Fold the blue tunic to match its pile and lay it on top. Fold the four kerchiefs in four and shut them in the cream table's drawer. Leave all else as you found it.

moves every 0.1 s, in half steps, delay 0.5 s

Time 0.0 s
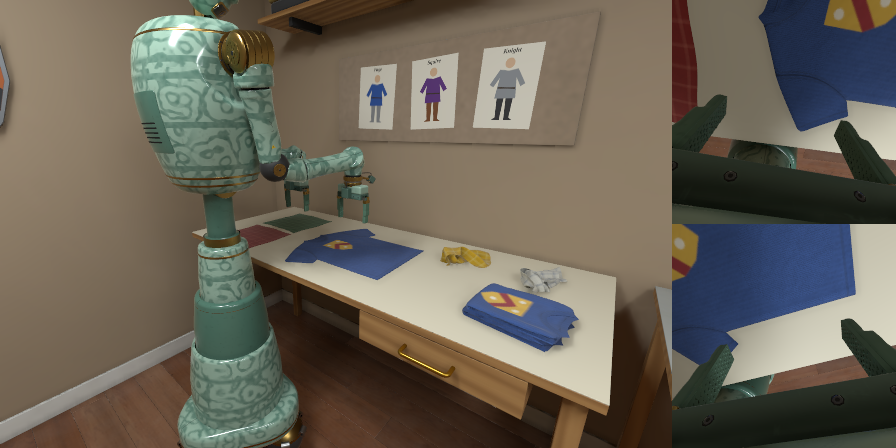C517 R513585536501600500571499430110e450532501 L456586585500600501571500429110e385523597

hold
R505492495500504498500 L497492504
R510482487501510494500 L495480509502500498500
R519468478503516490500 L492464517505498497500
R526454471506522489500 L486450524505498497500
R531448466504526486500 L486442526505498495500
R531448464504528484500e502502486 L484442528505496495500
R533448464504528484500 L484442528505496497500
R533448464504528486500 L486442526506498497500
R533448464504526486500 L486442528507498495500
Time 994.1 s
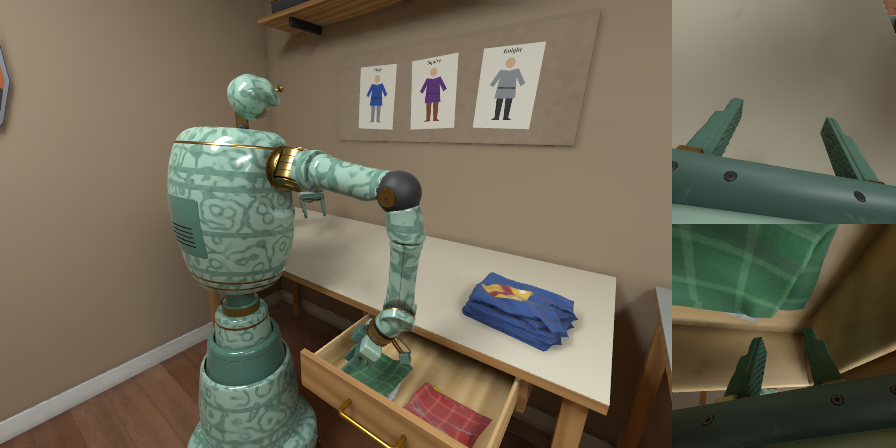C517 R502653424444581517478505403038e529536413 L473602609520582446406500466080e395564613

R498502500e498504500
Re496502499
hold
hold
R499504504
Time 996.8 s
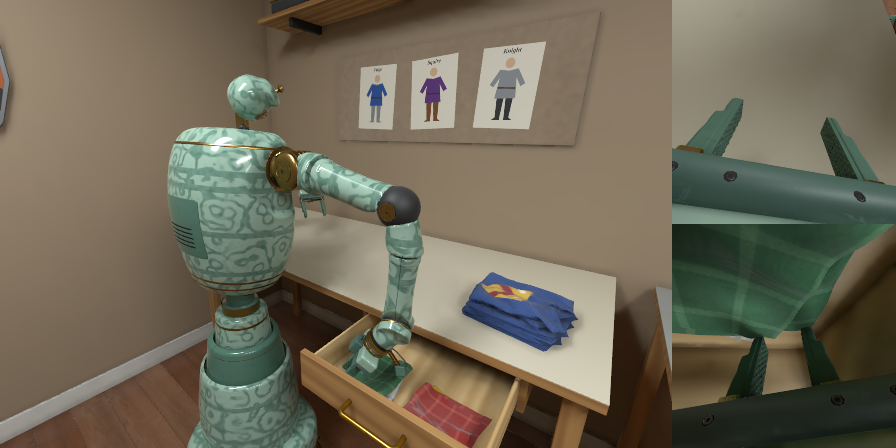C517 R501660426443580519474505404035e530544415 L473602609520582446406500466080e395564613

R500502500
R500504500
hold
R500500500
hold
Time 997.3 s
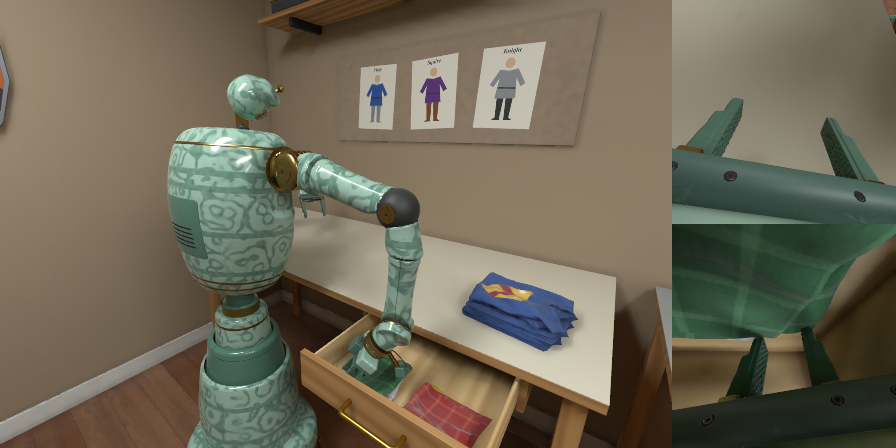C517 R501661426443580519474505403035e529545415 L473602609520582446406500466080e395564613

R498500500
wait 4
R500502500502502498500
hold
R500500500502500500500
hold
R498502500
hold
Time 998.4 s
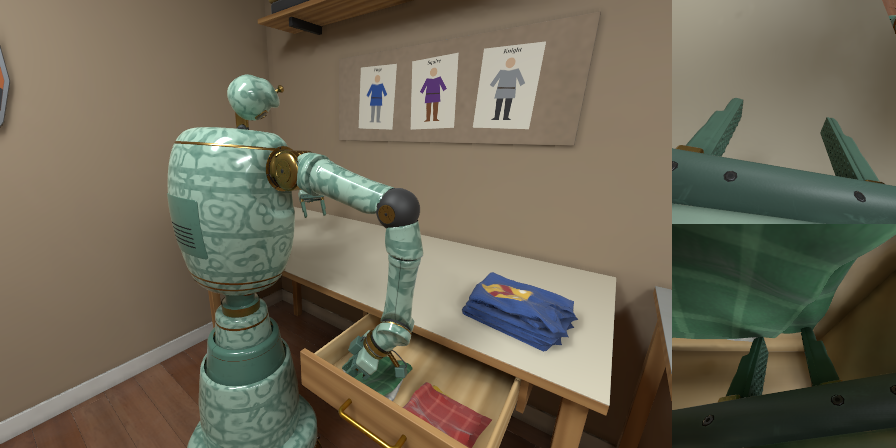C517 R501661426444580520474505404035e529545415 L473602609520582446406500466080e395564613

R500502500
hold
hold
hold
hold
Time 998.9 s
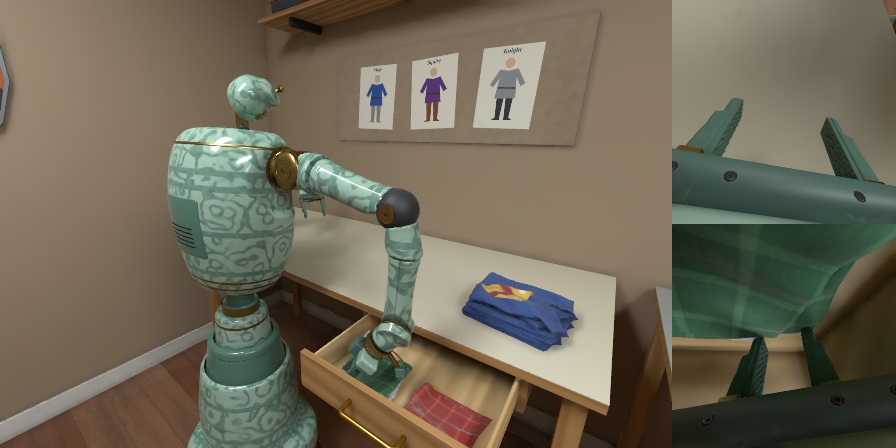C517 R501661425444580521474506404035e529545414 L473602609520582446406500466080e395564613

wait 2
R500502500500498500497
R500502502500496500500
R502502502500494500497
R504502503500490498500
R503502505500488498497
R503502505500488500500
R503502505500486500497
R504502503500486498500
R504502503500486498497
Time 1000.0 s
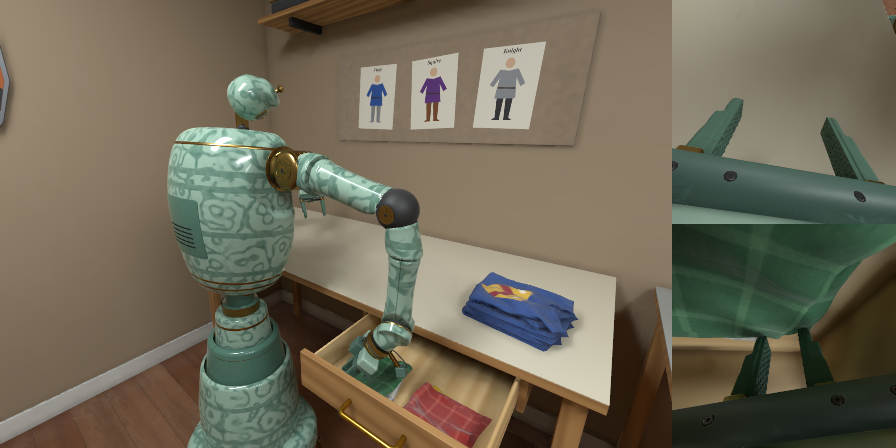C517 R501662426442580518478506403029e529546415 L473602609520582446406500466080e395564613

R504502503500486500500
R502502502500486500497
R504502503500488500500
R502502502500492500500
hold
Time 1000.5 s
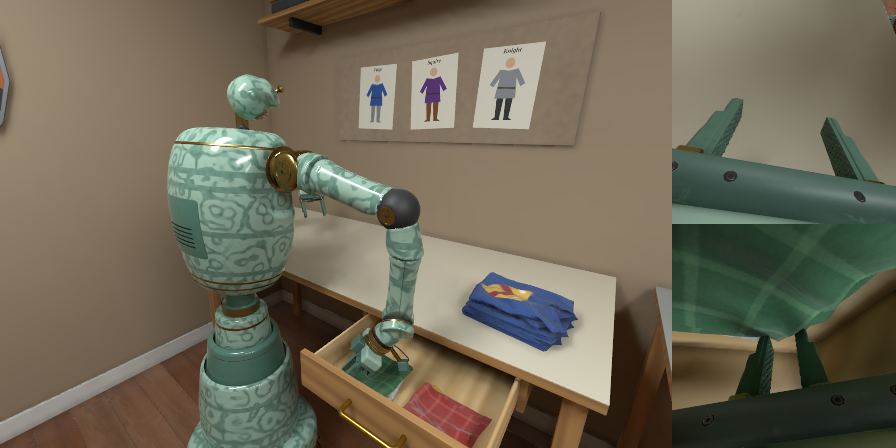C517 R502662426441580511490506401021e530546415 L473602609520582446406500466080e395564613

hold
R502502502502500498500
hold
hold
R502494500
